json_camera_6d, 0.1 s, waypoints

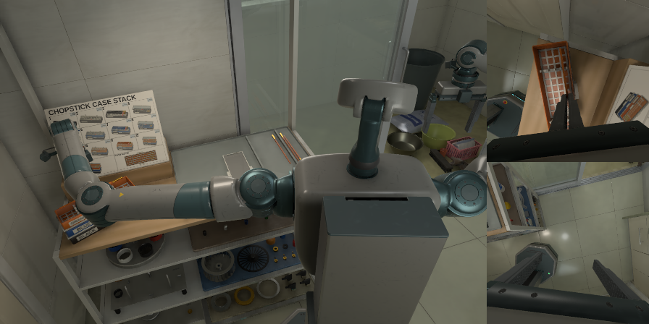R 694 -114 1163, 7 79 61, 99 0 -11, 128. L -560 105 1258, 7 79 61, -64 -44 63, 4. Base. Camera 951, -7 -79 -61
{"right": {"position": [0.694, -0.114, 1.163], "rotation": [0.084, -0.616, 0.783, 0.994, -0.004, -0.109], "gripper": 0.128}, "left": {"position": [-0.560, 0.105, 1.258], "rotation": [-0.762, 0.437, -0.478, -0.644, -0.436, 0.629], "gripper": 0.004}, "base": [0.000, 0.000, 0.000]}

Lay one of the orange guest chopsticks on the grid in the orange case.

{"right": {"position": [0.694, -0.114, 1.163], "rotation": [0.084, -0.616, 0.783, 0.994, -0.003, -0.109], "gripper": 0.128}, "left": {"position": [-0.558, 0.125, 1.274], "rotation": [-0.765, 0.436, -0.474, -0.641, -0.438, 0.630], "gripper": 0.000}, "base": [0.000, 0.000, 0.000]}
